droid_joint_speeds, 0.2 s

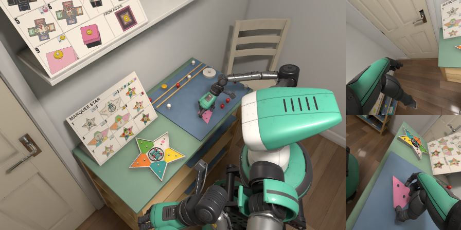R joints 106 122 -109 131 105 -54 -49, 316 -367 17, -1 -2 -100, 65 76 -2, 40, tips 15 9 116, 14 85 116, 6 44 68, -10 40 60, -21 40 54. L joints 138 78 -67 107 92 -115 37, 381 371 427, 0 0 -100, -99 -16 0, 96, tips 15 12 123, 21 -106 124, 4 -106 125, -13 -107 122, -28 -104 102. Torso joints 183. Base. Camera 317 569 1158, 13 -61 -78, -98 -20 0

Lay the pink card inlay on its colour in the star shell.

[0.00, 0.02, 0.05, 0.01, 0.02, -0.04, 0.01, 0.74, 0.000, 0.000, 0.000, 0.000, 0.000, 0.000, 0.000, 0.000, -0.012, 0.000, 0.000, 0.000, -0.001, 0.003, -0.005, 0.00, 0.00, 0.00, 0.00, 0.00, 0.00, 0.00, 0.00, 0.000, 0.000, 0.000, 0.000, 0.000, 0.000, 0.000, 0.000, 0.000, 0.000, 0.000, 0.000, 0.000, 0.000, 0.000, 0.000, 0.000, 0.000, 0.00]
